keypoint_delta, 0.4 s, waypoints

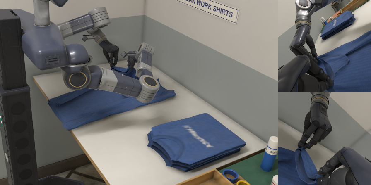R 4 755 1691, -10 95 29, -31 -31 90, 0, tips 15 39 125, 24 48 125, 7 50 126, -10 43 56, -22 41 51. L -102 765 1736, 21 96 -16, -77 27 58, 0, tips 16 -49 123, 24 -47 125, 6 -49 126, -10 -43 56, -22 -42 51. Base. Camera 1692, 3 47 88, 100 -7 0

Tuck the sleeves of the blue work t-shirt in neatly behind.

R555502468495501499492500497t505541477i493480489m497480487r500500500l501500501 L544500419471503521472509521t504468480i493518491m498520487r500500500l501501501 B500500500
